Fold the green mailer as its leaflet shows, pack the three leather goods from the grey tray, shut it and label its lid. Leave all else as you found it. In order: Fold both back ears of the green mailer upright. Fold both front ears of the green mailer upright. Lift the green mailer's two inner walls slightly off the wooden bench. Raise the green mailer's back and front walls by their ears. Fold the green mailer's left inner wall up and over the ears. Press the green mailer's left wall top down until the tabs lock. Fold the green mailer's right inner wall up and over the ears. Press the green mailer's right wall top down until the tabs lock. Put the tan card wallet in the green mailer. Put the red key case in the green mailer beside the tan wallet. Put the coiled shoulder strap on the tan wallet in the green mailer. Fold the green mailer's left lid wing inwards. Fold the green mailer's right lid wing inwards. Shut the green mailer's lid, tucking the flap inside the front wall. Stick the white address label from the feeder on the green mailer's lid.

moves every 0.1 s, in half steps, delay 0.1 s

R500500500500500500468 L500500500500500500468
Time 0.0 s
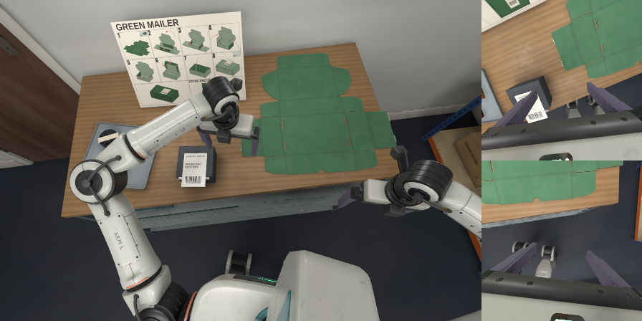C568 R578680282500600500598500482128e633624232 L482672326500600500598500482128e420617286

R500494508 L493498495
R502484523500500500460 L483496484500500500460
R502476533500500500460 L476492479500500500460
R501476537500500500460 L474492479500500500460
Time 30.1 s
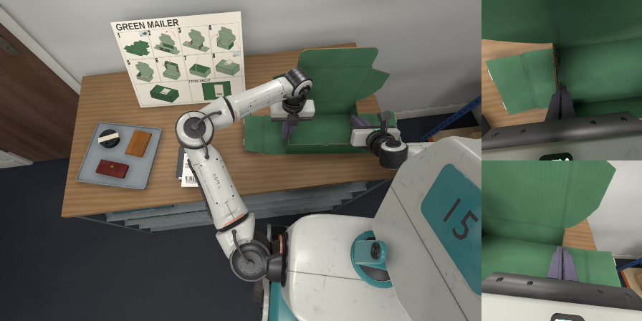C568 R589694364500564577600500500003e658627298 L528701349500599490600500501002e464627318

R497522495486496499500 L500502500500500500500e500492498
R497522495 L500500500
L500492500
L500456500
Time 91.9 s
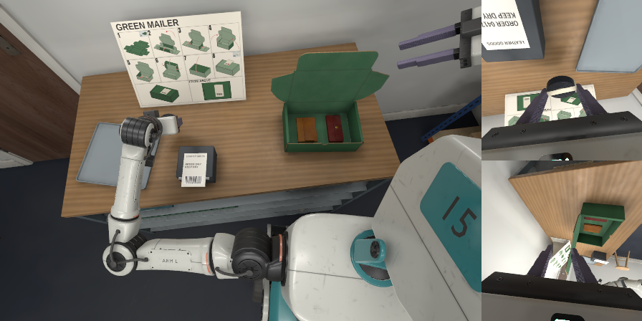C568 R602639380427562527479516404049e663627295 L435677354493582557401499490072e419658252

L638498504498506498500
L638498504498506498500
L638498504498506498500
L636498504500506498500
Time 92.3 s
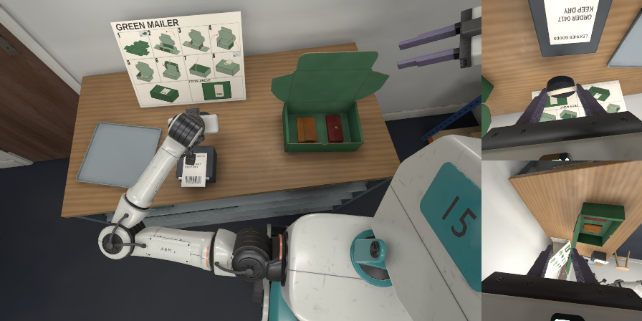C568 R602639380427562527479517404049e663627295 L464676354495582557400499493072e420648264

L636496504500506498500e525428580
L636496504498506498500e538422589
L634494503500506500500e551422593
L633498505500506498500e567428594
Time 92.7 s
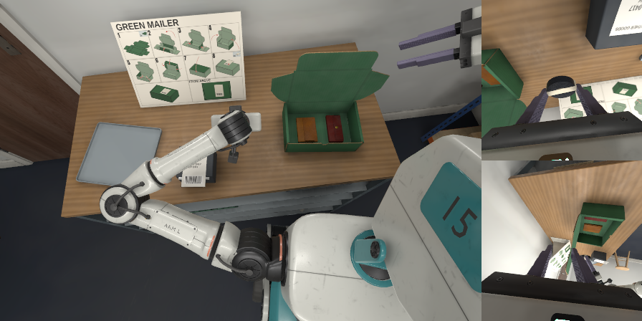C568 R602639380427562527479517404049e663627295 L490675355497582557400499496072e425635278

L633496509500504498500e582430593
L632498511e596438592
L634500514500504498500e608450586
L633500516e614458575
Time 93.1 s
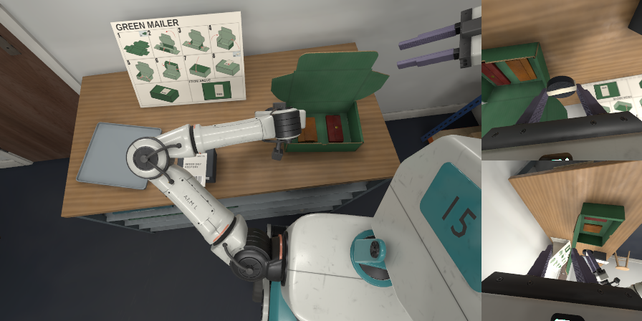C568 R602639381427562527479517404049e663627295 L523675356499582557400499499072e450617304

L629504517e616468563
L608530513
L578560509
L539578508500502498500
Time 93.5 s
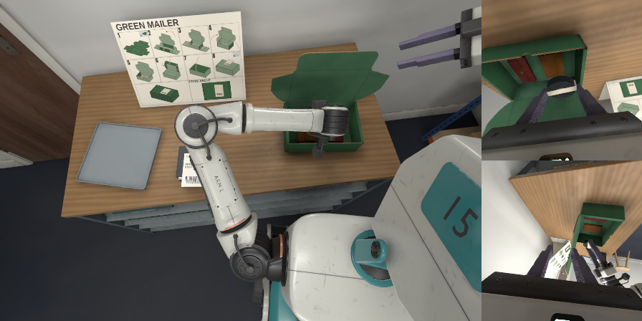C568 R602639380427562527479517404049e663627295 L545679358499582557400499499072e469613313

L511582504
L500572502500502500500
L498554500500502500516e506518509
L498530500e503508505
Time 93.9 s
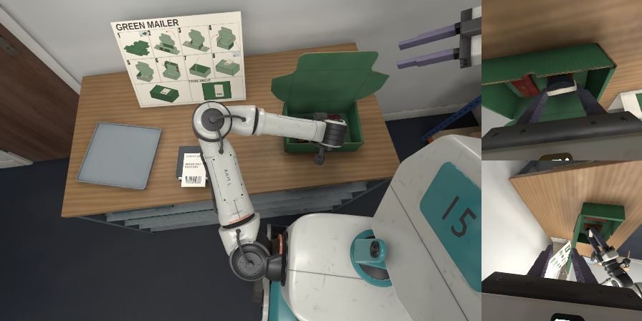C568 R602639381427562527479517404049e663627295 L548697359500582557400500501072e475621320

hold
hold
hold
hold
